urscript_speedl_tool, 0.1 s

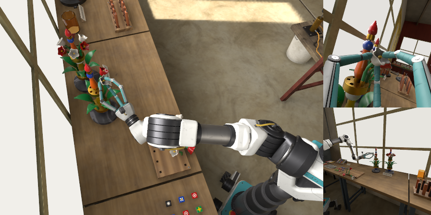R -254 964 672, -61 -29 74, 72 20 67, 26, tips 0 -18 199, 17 11 199, -17 10 199. Base. Camera 1289, 1 87 49, 100 -1 0

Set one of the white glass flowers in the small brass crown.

speedl(in_tool([-0.022, 0.005, -0.007, 0.00, 0.00, 0.00]), a=5)
rq_move(239)
set_thumb([0.000, 0.000, 0.000])
set_index([0.000, 0.000, 0.000])
set_middle([0.000, 0.000, 0.000])
set_base([0.000, 0.000, 0.00])
